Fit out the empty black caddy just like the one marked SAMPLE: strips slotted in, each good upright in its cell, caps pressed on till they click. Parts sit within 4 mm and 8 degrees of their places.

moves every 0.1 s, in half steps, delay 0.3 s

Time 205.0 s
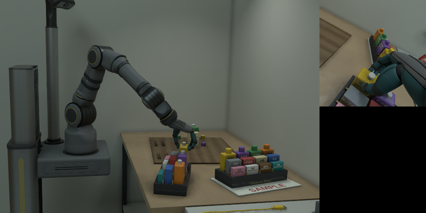C508 R525586588505597526599499486027t513519604i518558605m503558605e445510627

hold
hold
hold
R500500500t501509498i499494499m501497500
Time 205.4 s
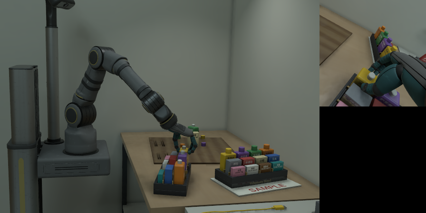C508 R525589588505597526599499486027t513519604i518558605m503558605e446510626

Rt500503500i500498500m500499500
Rt500499500i500501500m500501500
hold
Rt500498500i500502500m500502500
Rt500497500i500502500m500503500
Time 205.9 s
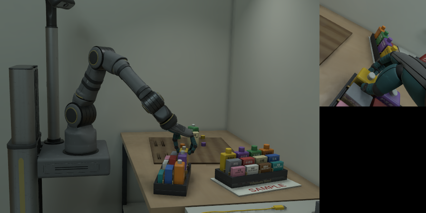C508 R525589588505597526599499486028t513518604i517559605m503559606e446510626

Rt500495500i500505500m500505500
Rt500495500
Rt500495500
Ri500502500
